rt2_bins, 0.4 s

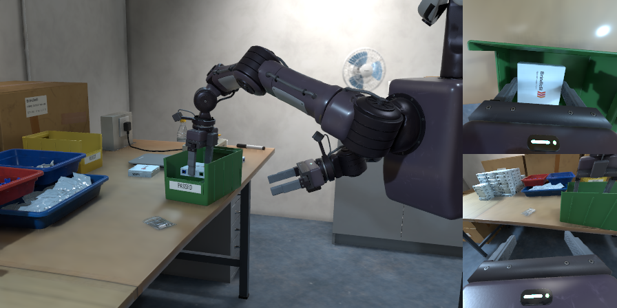R 385 233 92, 48 82 -32, 86 -50 -1, 102. L 661 315 85, 8 5 -100, 56 -83 0, 86. Camera -578 909 428, 85 -48 -21, -49 -87 1

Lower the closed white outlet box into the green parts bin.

0 128 128 128 128 128 128 19 128 128 92 128 128 128 68
